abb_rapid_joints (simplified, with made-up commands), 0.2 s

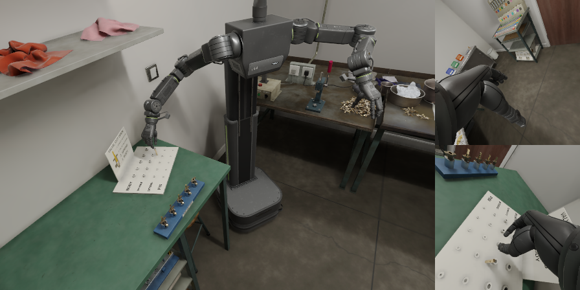R joints -65 13 58 97 77 -35 -26, 18 -598 109, 0 0 -100, 75 -66 0, 8, tips 13 24 104, 13 54 106, 5 37 62, -9 34 56, -18 33 50. L joints 80 60 -87 118 50 -69 64, 523 221 316, 0 0 -100, -100 0 0, 81, tips 13 10 103, 18 -89 104, 3 -90 105, -11 -90 102, -24 -88 86. Torso joints 928. Base. Camera 1047 -675 880, -71 30 -64, 44 90 -6
T_ROB_R: MoveAbsJ [-64.5,13.1,57.9,97.3,76.7,-35.2,-26.3], v10, fine, tool0;
T_ROB_R: g_MoveTo 8.3;
T_ROB_R: Set_thumb [12.5,24.5,104.3];
T_ROB_R: Set_index [13.1,54.2,105.6];
T_ROB_R: Set_middle [4.7,36.6,62.4];
T_ROB_R: Set_ring [-8.7,33.8,55.6];
T_ROB_R: Set_little [-17.6,32.8,49.7];
T_ROB_L: MoveAbsJ [80.1,60.4,-86.8,117.7,50.4,-68.9,64.3], v10, fine, tool0;
T_ROB_L: g_MoveTo 80.6;
T_ROB_L: Set_thumb [12.6,10.3,103.3];
T_ROB_L: Set_index [17.7,-89.0,104.3];
T_ROB_L: Set_middle [3.3,-89.5,105.3];
T_ROB_L: Set_ring [-10.5,-90.1,102.1];
T_ROB_L: Set_little [-23.7,-87.9,85.7];
Set_torso [928.0];
Set_base [0.0,0.0,0.0];

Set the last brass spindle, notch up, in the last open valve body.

T_ROB_R: MoveAbsJ [-59.7,9.5,61.6,90.3,83.1,-39.0,-41.9], v200, fine, tool0;
T_ROB_R: g_MoveTo 8.8;
T_ROB_R: Set_thumb [12.6,24.1,104.7];
T_ROB_R: Set_index [12.9,54.5,105.6];
T_ROB_R: Set_middle [4.6,36.6,62.5];
T_ROB_R: Set_ring [-8.8,33.8,55.4];
T_ROB_R: Set_little [-17.7,33.5,49.9];
T_ROB_L: MoveAbsJ [80.0,60.4,-86.8,117.6,50.3,-68.9,64.3], v10, fine, tool0;
Set_base [0.1,0.1,0.0];
